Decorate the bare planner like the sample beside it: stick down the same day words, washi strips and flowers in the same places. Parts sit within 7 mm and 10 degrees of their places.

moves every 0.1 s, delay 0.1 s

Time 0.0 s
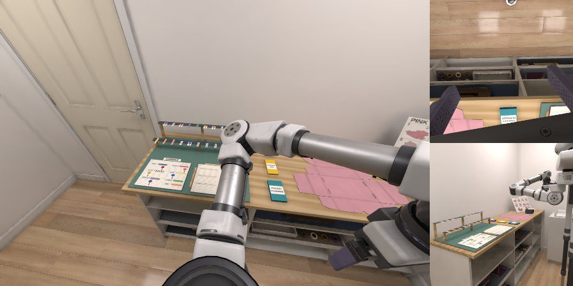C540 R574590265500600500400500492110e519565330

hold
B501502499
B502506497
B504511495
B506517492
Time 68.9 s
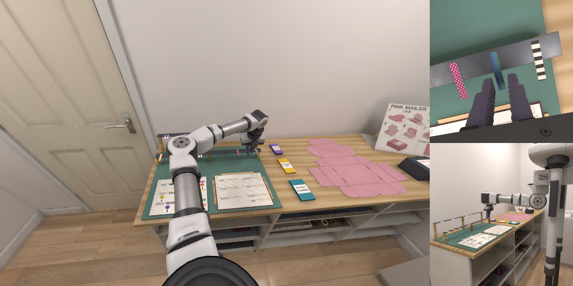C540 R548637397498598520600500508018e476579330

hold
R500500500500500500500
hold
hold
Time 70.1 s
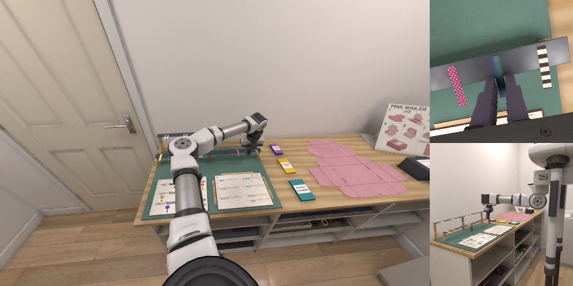C540 R547641398498598521600500509012e476580331

hold
R500499499
R500494499
R499489497500503500500
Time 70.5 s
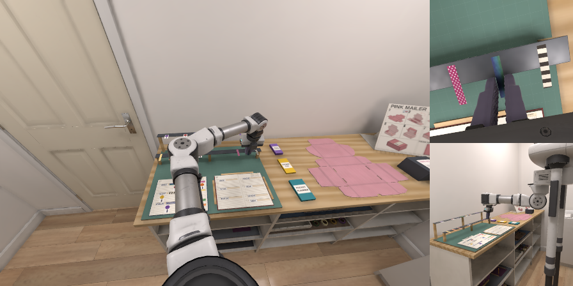C540 R547640397498598521600500509010e476580330

R495490492500513500496
R489496486500525500509
R482502479500531499500
R478506473500532499500
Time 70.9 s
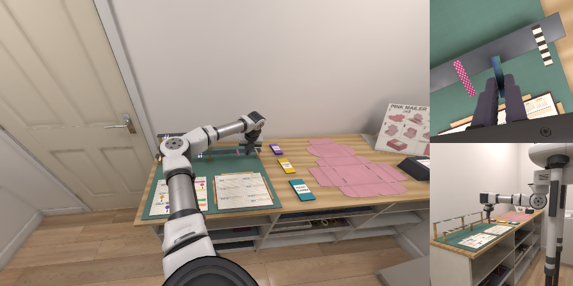C540 R544638393502598521599501485010e471579329

R477510471500532499500
R478513472500532500500
R478515472500532500500
R478515473500532500500
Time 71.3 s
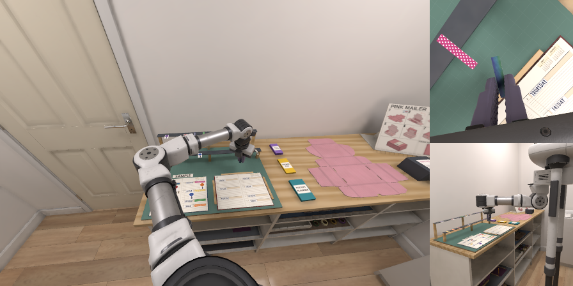C540 R534643380513598517578500438010e451583319

R478516472500533500500
R479516473500533500500
R480516474500532500500
R482516477500531500500
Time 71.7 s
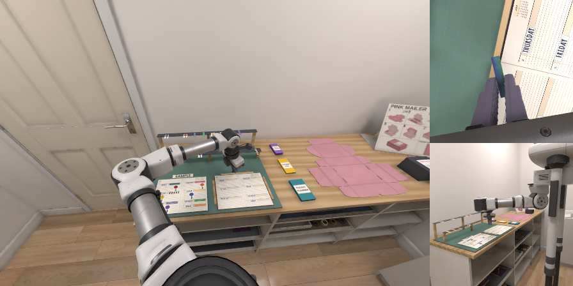C540 R525650369519598509542500409010e440587311

R488516485500528500500
R495514493500524500500
R499509497500514500500
R500503499500505500500
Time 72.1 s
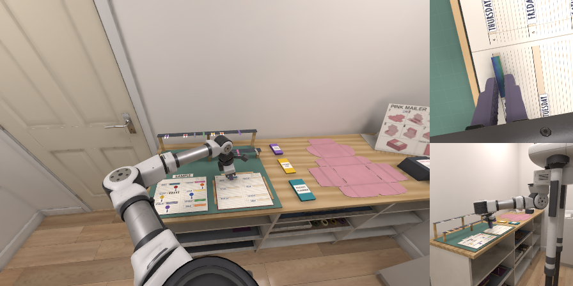C540 R522655364521598502510500400010e437591308

hold
hold
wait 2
R499504501
R498508501
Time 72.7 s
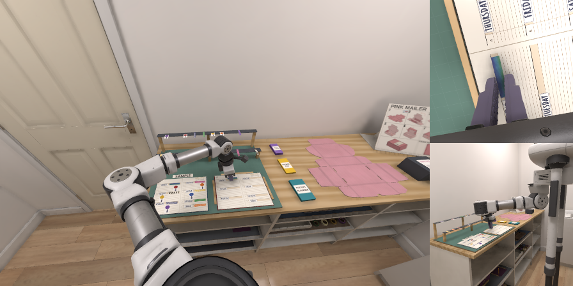C540 R522655364521598502509500400010e437591308

R498508501
R499504500500500500510
R500501500500500500507
hold
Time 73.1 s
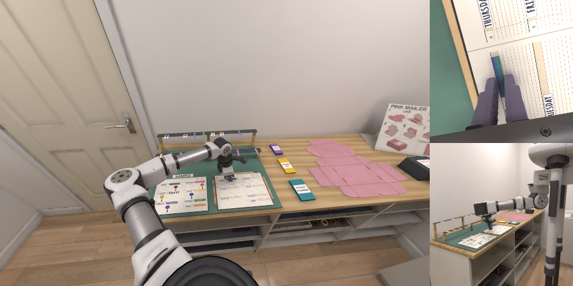C540 R521658365521598502509500400010e437592308

hold
hold
R500496499
R500492499
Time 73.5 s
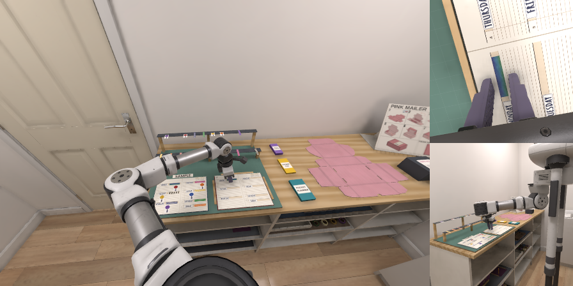C540 R521658365521598502509500400020e437592308

R500493500
Re500501500
hold
hold
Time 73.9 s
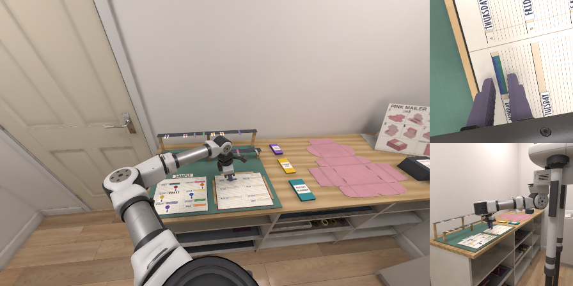C540 R521656364521598502509500400017e437591308

hold
hold
R496502493497500512500
R493504488494501521500
R496504491495501517500
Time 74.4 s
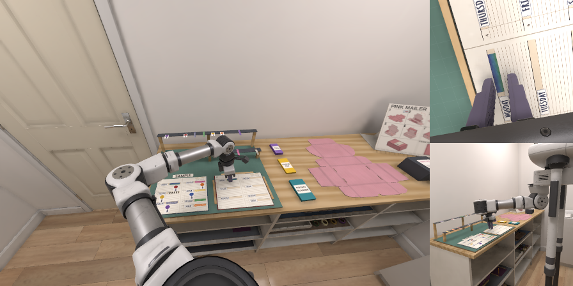C540 R520656363511599499509498400017e439589309

R499506496498500507500
R499508499
R500509500
R500507500
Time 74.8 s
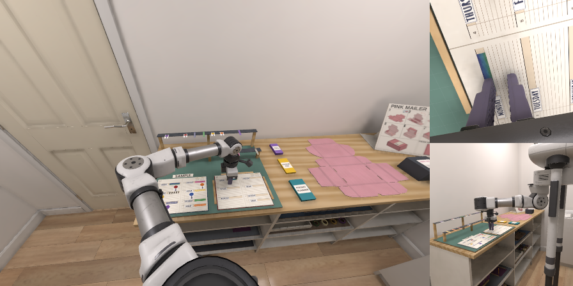C540 R519658361500600497509497400017e444585314

R500506500
R501502500
R504498500
R509497501
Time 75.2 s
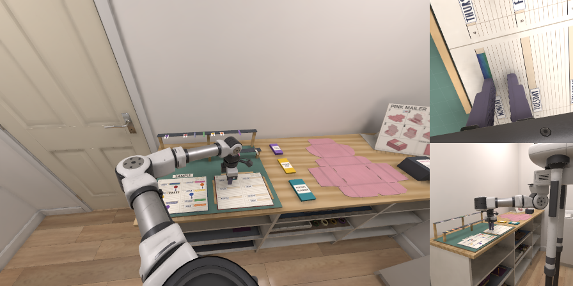C540 R519658361500600497509497400017e444585314

R513499501
R509504501
R504508500
R500507500
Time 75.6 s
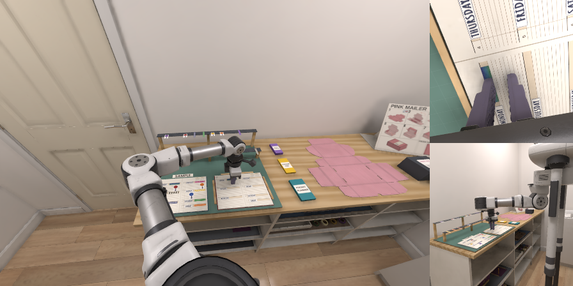C540 R523658362500600496509496400016e447585317

R500506500
R501502500
R503498501
R509498501
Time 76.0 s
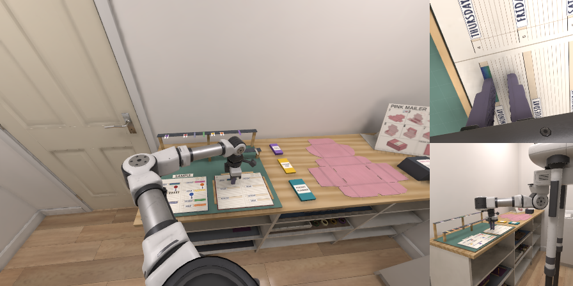C540 R524658362500600497509497400017e447585317

R512499501
R509504500
R503508500
R500507500
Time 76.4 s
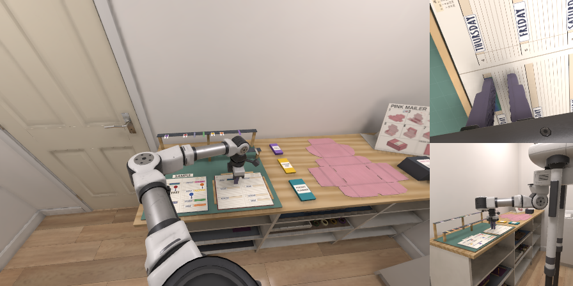C540 R527658362500600497509497400017e449585319

hold
hold
R500499500e499504499
R501492501499498499500
R507487507500487498500
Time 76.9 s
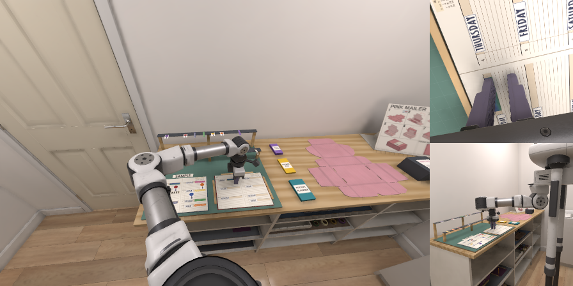C539 R527658362500600497509497400017e450586319

R514486514501475497500
R522484522502469496500
R526482526502468496500
R527480528502468497500
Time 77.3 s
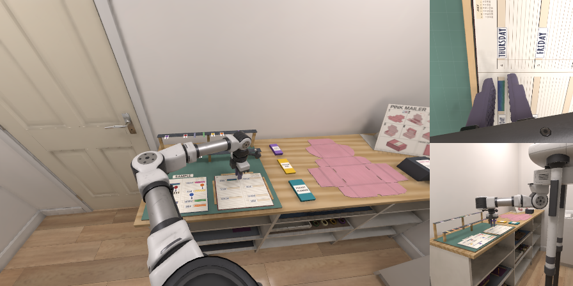C540 R534652369506600500543497410017e455585322

R527480529503467498500
R528480530504467498500
R528481530504468498500
R527483530504468498500
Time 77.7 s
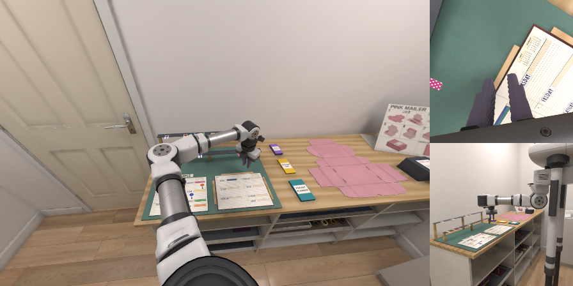C540 R544645379507600506576498435017e464582326

R527485530504468499500
R526490529504468499500
R524495528505468500500
R519499522505471501500
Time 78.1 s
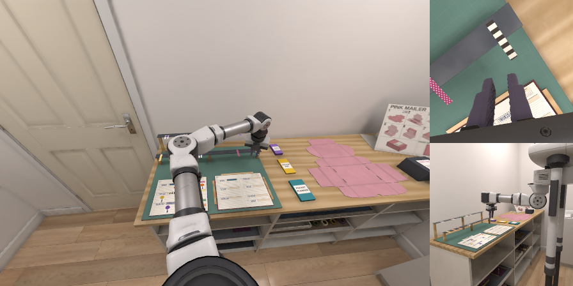C540 R555638392505599515597499476017e478578331

R513500515504477501500
R506501508502487500500
R502500503501495500500
hold
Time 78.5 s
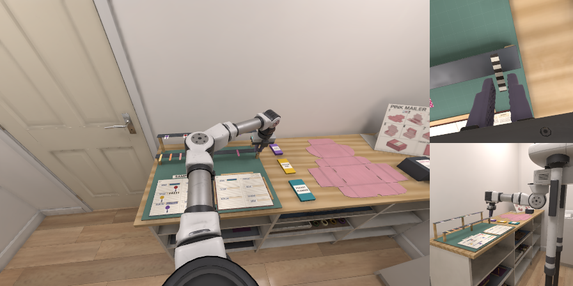C540 R561638399498598520600500508017e489577333

hold
R499506500
R498512500500500500497
R498511500
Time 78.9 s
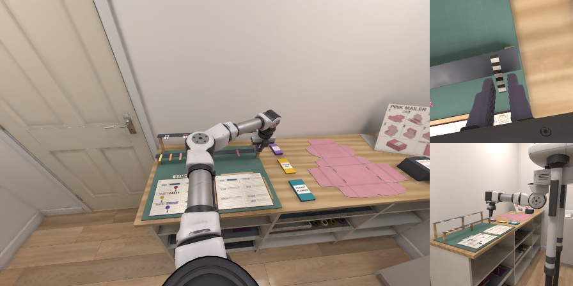C540 R561639399498598521600500509017e489578333

R499506500
R500502500500500500496
hold
R500500500500500500497
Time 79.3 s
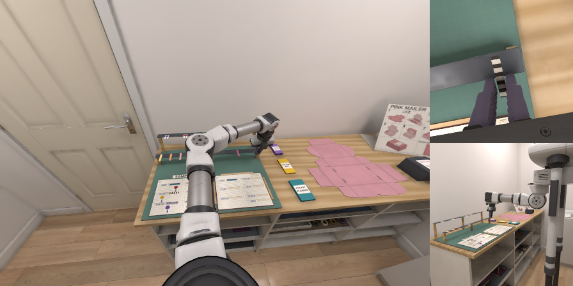C540 R561642399498598521600500509013e489579333

hold
R500500500500500500497
hold
hold
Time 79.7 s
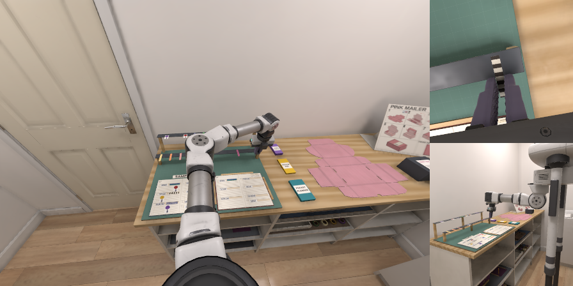C540 R561642399498598521600500509010e489579333

R500499500
R500494499
R499489497500502500500
R492491489500513500500
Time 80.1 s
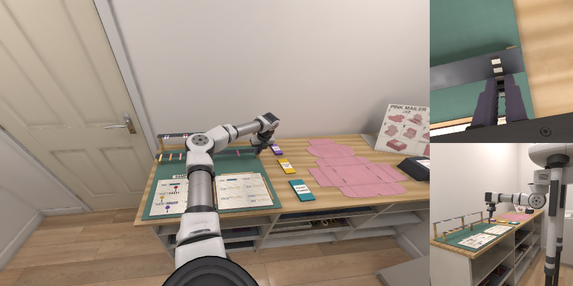C540 R561641399498598521600500509010e489578333

R484497480500525500500
R475503471500531499500
R470507464500532499500e445507484
R467511461500533500500e446511481
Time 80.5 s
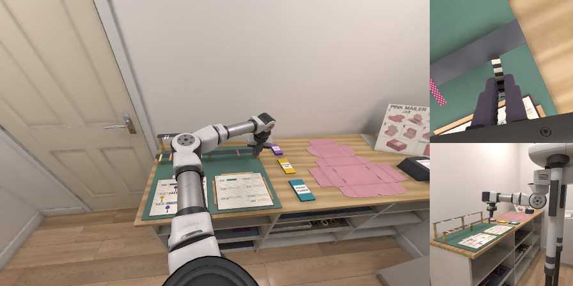C540 R553639389505598520597500474010e470578328

R467513460500533500500
R468513460500532500500
R467515460499532500500
R467515460499532500500
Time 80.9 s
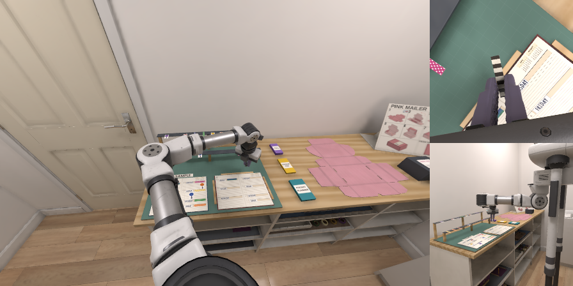C540 R541643375513598517578501438010e454580321

R467515461499532500500
R470515463500533500500
R473515467500532500500
R481516477500528500500
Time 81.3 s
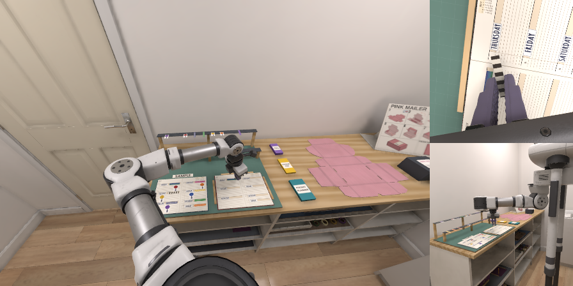C540 R528649359519598509542500409010e438584309

R490515487499523500500
R496510495499514500500
R499504499
R500501500500501500500
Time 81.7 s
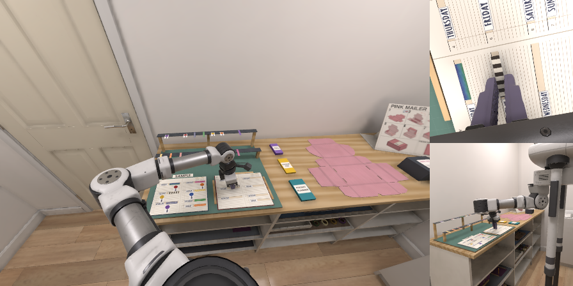C540 R522655352521598502510500401010e433587304

hold
R500500500
hold
R500504500
R500508500
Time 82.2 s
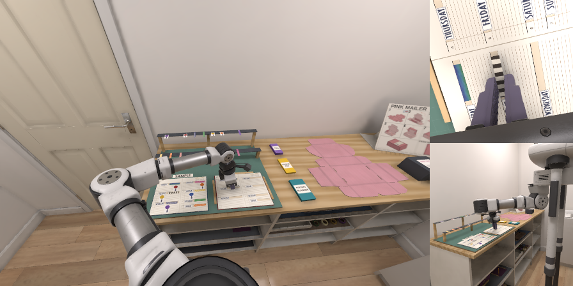C540 R522655352521598502509500400010e433588304

R500507500
R500504500500500500507
hold
hold
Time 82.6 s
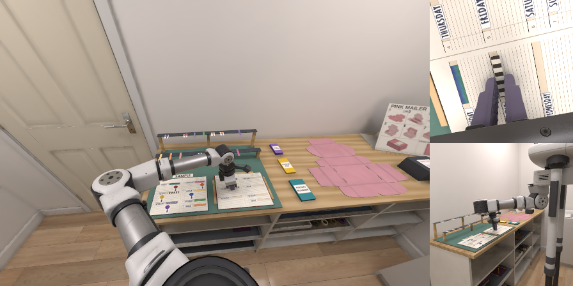C540 R522658352521598502509500400010e433589304

hold
R500499501
R500496501
R500493500
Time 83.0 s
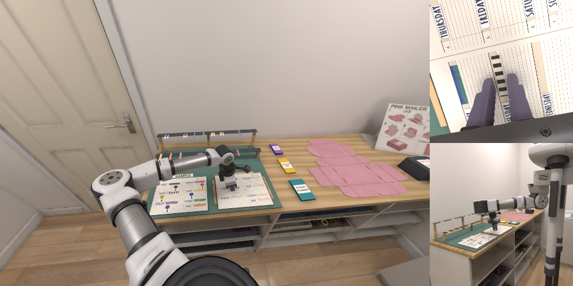C540 R522658352521598502509500400017e433589304

R500494499
hold
hold
hold
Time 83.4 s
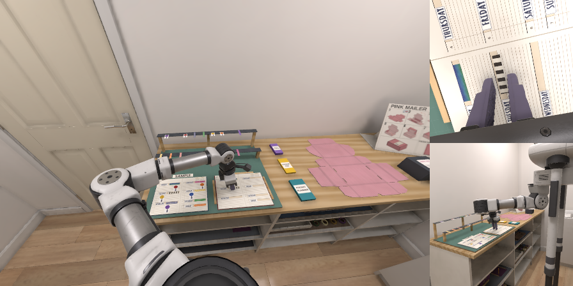C540 R522656352521598502509500400017e433588304

R497502493497500512500
R494503487495501521500
R496504490496501517500
R498506496498500507500
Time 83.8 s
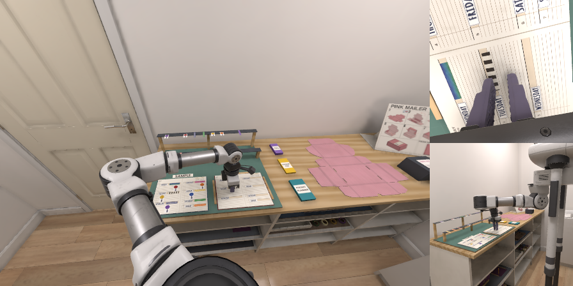C540 R521656349503600497509497400017e438582309

R499508499
R500508500
R500507500
R500506500
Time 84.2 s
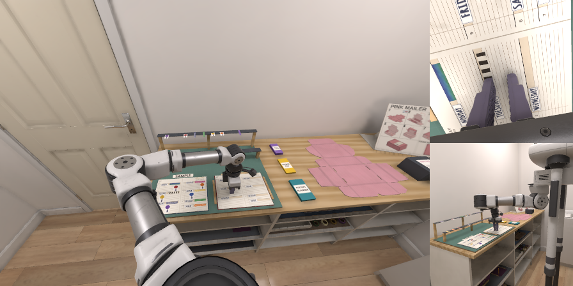C539 R521658349500600497509497400017e440582312

R502502500
R504498500
R509498501
R512500501
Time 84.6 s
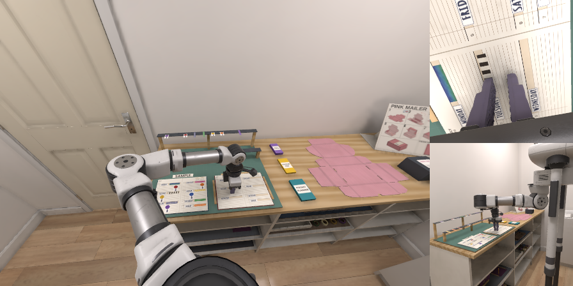C540 R522658348500600497509497400017e441581312

R510504501
R504507501
R501507500
R501506500
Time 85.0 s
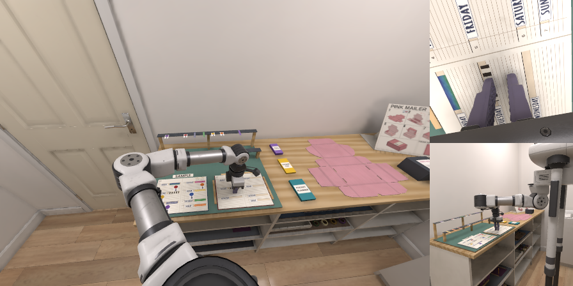C539 R525658349500600497509497400016e443582314

R502502500
R504498500
R510498501
R513499501
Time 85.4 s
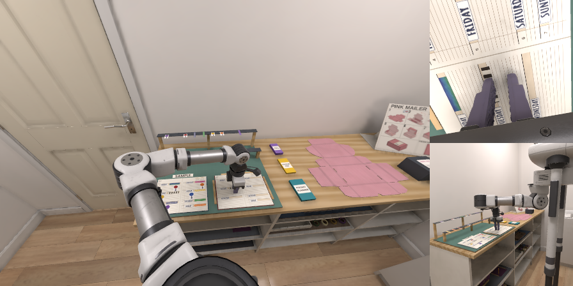C540 R526658348500600497509497400017e444581314

R509504501
R503508500
R500507500
hold
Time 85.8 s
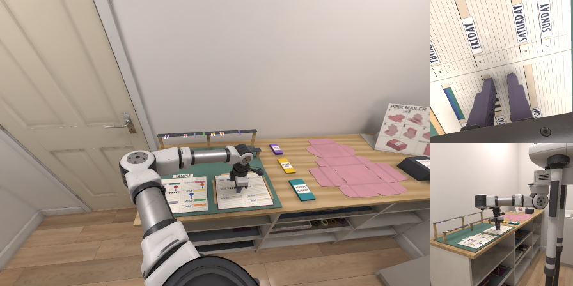C539 R529658349500600497509497400017e447582317

hold
R500499500
R498492502499498499500
R490485512500489498500
R481482524501478497500
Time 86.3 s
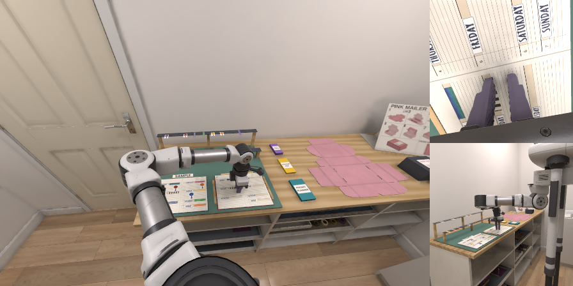C540 R528657349500600497510497401017e446581316

R471480536501472497500
R465477544501472497500
R461475548502472497500e489494490
R461474548503472497500e492494492
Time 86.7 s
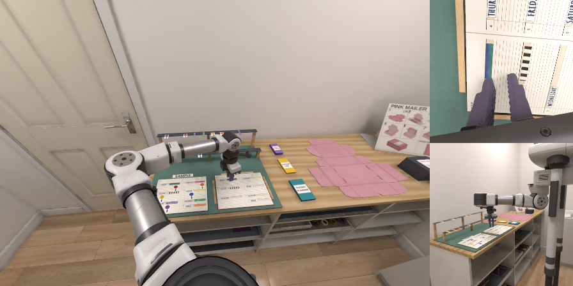C540 R516647365506600500548497412017e439578310

R460475548503472498500e495494495
R461474548503472498500e499489498
R461473548504472498500e502489501
R461473547504472499500
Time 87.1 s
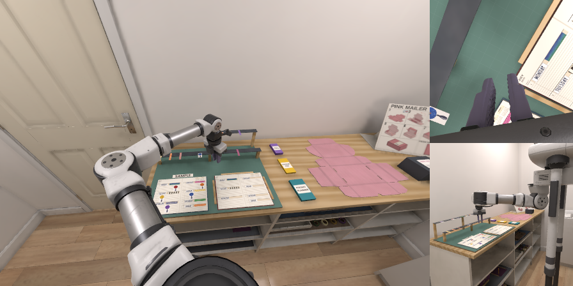C540 R501638383508599506576498435017e438575309

R461472548504472500500
R462473548504472500500
R462478546504472500500
R464486543504473500500
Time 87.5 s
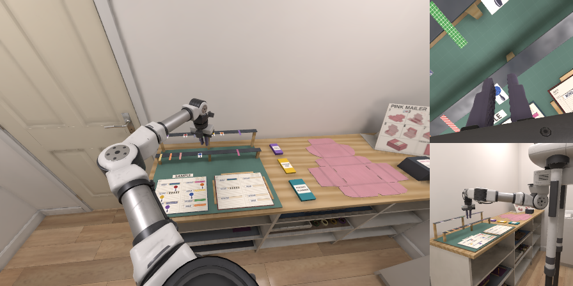C540 R484626403506599514596499471017e442570312

R471494535503475501500
R480499525503479501500
R490501513502488501500
R496501504
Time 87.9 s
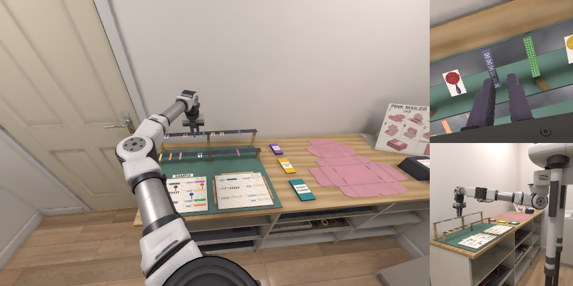C540 R472622417500598519600499506017e450569318

hold
hold
R499506501
R498511501500500500497
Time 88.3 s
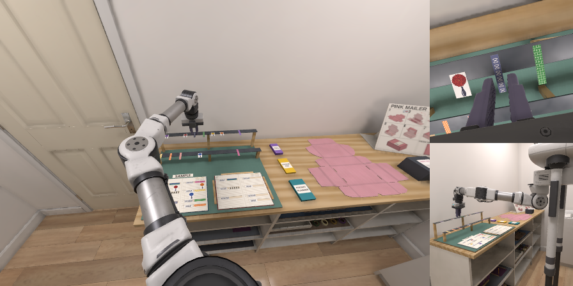C540 R471622418498598520600500510017e451569318

R498511501500499500496
R499506500
R500502500500500500497
hold
